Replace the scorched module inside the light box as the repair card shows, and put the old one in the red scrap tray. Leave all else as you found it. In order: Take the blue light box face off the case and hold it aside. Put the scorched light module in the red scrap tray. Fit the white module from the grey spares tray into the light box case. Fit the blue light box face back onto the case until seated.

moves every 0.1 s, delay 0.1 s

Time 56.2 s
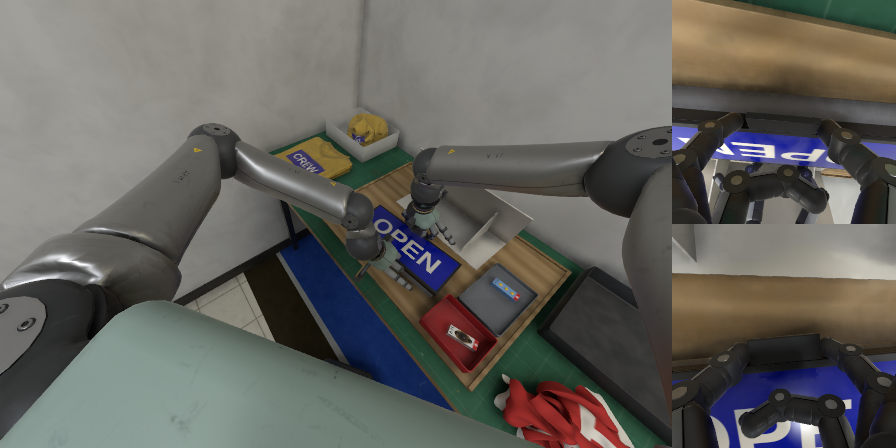C553 R569650361523596516565497424055t500463646i523604628m500536648r477478597e589541296 L539651334541585532436502577060t500535644i523396628m500457648r477522597e446562338

Rt500489500m500508500 Lt500503502
Rt500480499m500513500 Lt500514502
Rt500477498m500514500 Lt500522500
Rt500478497m500506500 Lt500525498
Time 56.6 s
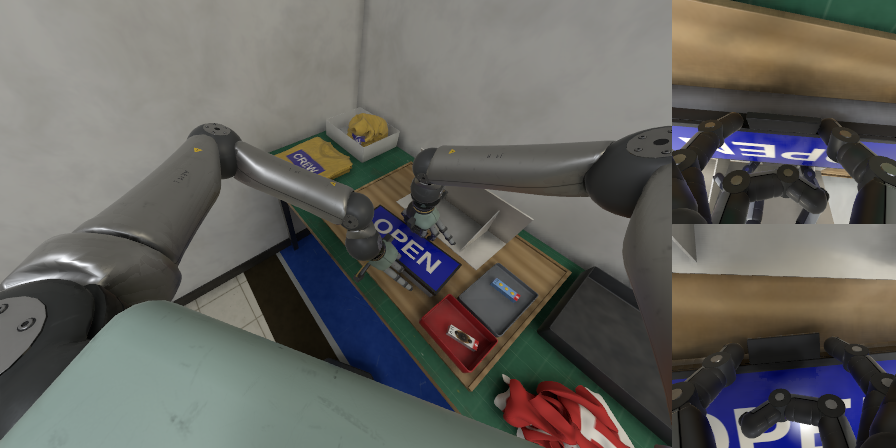C553 R569650361523596516565497424074t500453646i523604628m500545648r477478597e589541296 L540651334541585532437502577066t500541646i523396628m500457648r477522597e446562338

Rt500485497m500498500 Lt500521497
Rt500497499m500495500 Lt500513496
Rt500513501m500495500 Lt500499498
Rt500521502 Lt500487500
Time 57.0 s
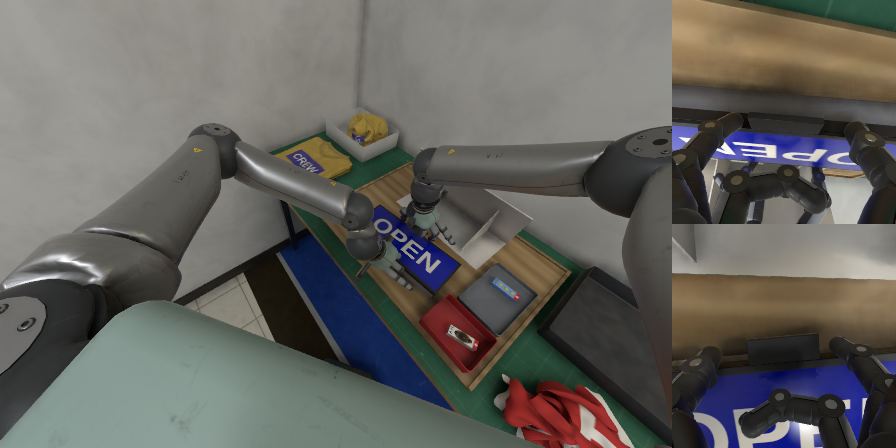C553 R569650361523596516565497424086t500441644i523604628m500545648r477478597e589541296 L540651334542585532437502577086t500562643i523396628m500457648r477522597e446562338

Rt500518501 Lt500485501m500500499
Lt500484502
Lt500482502
Lt500483501m500499500
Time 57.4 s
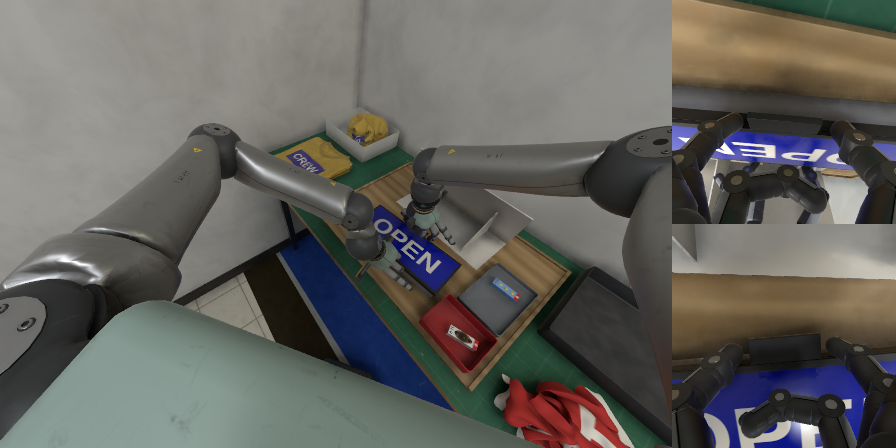C553 R569650361523596516565497424069t500457645i523604628m500543648r477478597e589541296 L540651334542585532437502577069t500545645i523396628m500458647r477522597e446562338

Lt500485501
R501499497 L501498498t500493500
R499493498500499500500 L500492498t500502500
R497486499 L499486499500500500500t500512499
